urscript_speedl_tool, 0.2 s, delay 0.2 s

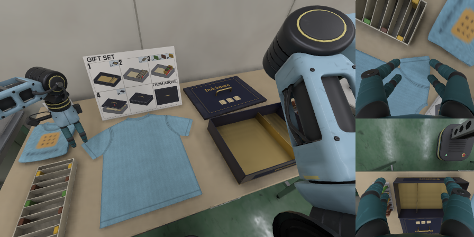R 508 304 214, 0 100 0, -95 0 -30, 112, tips 19 -66 131, 19 66 131, -19 66 131, -19 -66 131. L -378 444 337, -9 99 -9, -67 1 74, 56, tips 19 36 131, 19 -36 131, -19 -36 131, -19 36 131. Base. Head -17 46. Camera 553, 0 72 69, 100 0 0

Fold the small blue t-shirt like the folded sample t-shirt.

speedl(in_tool([0.000, 0.000, 0.000, 0.00, 0.00, 0.00]), a=5) # right
rq_move(0) # right
set_thumb([0.000, 0.000, 0.000]) # right
set_index([0.000, 0.000, 0.000]) # right
set_middle([0.000, 0.000, 0.000]) # right
set_ring([0.000, 0.000, 0.000]) # right
speedl(in_tool([-0.001, 0.003, 0.000, 0.02, 0.00, -0.03]), a=5) # left
rq_move(126) # left
set_thumb([0.000, 0.000, 0.000]) # left
set_index([0.000, 0.000, 0.000]) # left
set_middle([0.000, 0.000, 0.000]) # left
set_ring([0.000, 0.000, 0.000]) # left
set_base([0.000, 0.000, 0.00])
set_head([0.00, 0.00])
